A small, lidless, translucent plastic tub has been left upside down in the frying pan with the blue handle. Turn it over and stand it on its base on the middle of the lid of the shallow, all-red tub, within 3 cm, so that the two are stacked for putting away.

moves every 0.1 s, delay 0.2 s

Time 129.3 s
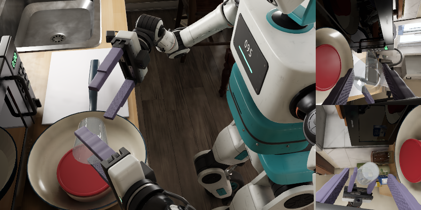C548 R473630373462511408520598504090e521674487 L467632343438530573481404523066e571647275

R507494516 L496500500483504500500
R504497509 L496501501483504501500
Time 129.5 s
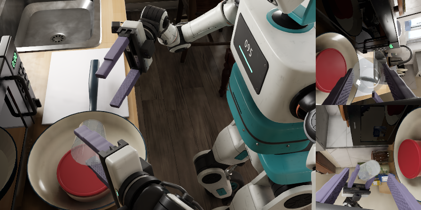C548 R476627380462511408520598504090e522673491 L466633342440542568482410540066e567644275

L496502502482504501500
L496503502482503501500
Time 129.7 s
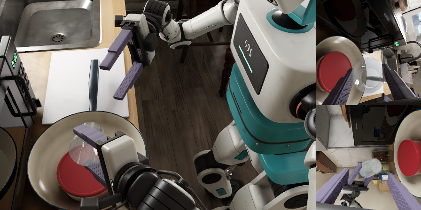C548 R477627382463512408520598504090e522673493 L465633343442550564484416551066e561642276

R500500500 L496503503483503501500
L496504504483504500500
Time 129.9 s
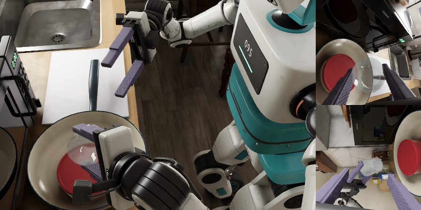C548 R477627382463512408520598504090e522673493 L465633343443556560486422560066e556639277

L496505504483504500500
L496506505482504501500
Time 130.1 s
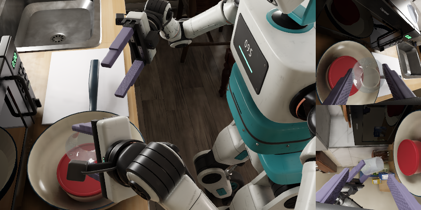C548 R477627382463512408520598504090e522673493 L464634344445566552488432573066e551636279

L496506505482504501500
L496506505483503501500
